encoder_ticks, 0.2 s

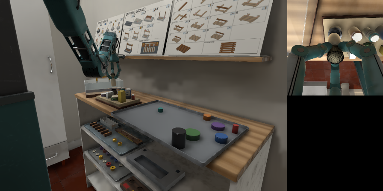R joints -24 31 100 13 -93 163, 523 227 143, 2 -1 -100, -69 -73 -1, 16, tips 0 -15 151, 14 8 152, -16 9 151. Torso joints 714. Camera -217 -525 287, 79 55 -25, 57 -82 -1
1769,2406,3186,2200,994,3900,16,0,-15,151,14,8,152,-16,9,151,714

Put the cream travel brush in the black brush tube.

1770,2405,3175,2202,999,3893,1,0,2,142,-10,-5,135,9,-6,133,714
